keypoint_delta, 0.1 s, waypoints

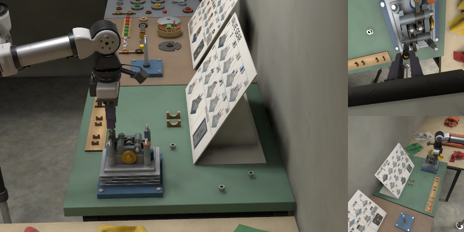R -163 739 1217, 0 100 0, 2 0 -100, 17. Base. Camera 890, -1 51 86, 100 1 0

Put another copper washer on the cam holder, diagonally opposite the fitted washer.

R500503500500500483500500517 B500500500
